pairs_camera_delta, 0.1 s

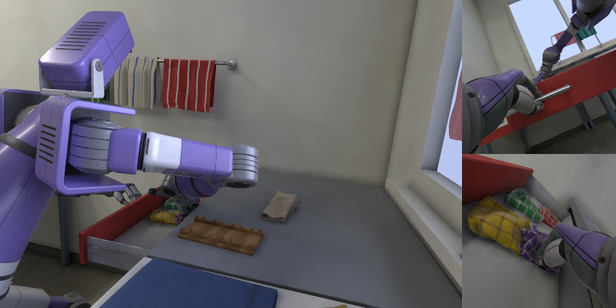R -152 250 1073, 6 97 25, 27 -26 93, 0, tips 10 44 124, 17 50 125, 7 45 63, -10 43 56. L -373 203 1134, 60 74 -31, -66 67 33, 0, tips 15 -45 123, 22 -55 125, 4 -51 123, -12 -48 120. Base. Camera 1157, 6 -98 -21

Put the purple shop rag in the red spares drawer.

R: position x=-2 y=+4 z=-8 rotation rx=-0.7 ry=+0.0 rz=+0.4 thumb thumb_x=+8 thumb_y=+28 thumb_z=-14 index index_x=+5 index_y=-28 index_z=-16 middle middle_x=+0 middle_y=+0 middle_z=+0 ring ring_x=+0 ring_y=+0 ring_z=+0 | L: position x=-1 y=-2 z=+0 rotation rx=+0.1 ry=+0.1 rz=+0.0 thumb thumb_x=+3 thumb_y=-16 thumb_z=-7 index index_x=-1 index_y=+8 index_z=-3 middle middle_x=+1 middle_y=+2 middle_z=+0 ring ring_x=+0 ring_y=+0 ring_z=+0 | base forward=+0 left=+0 turn_left=+0.0
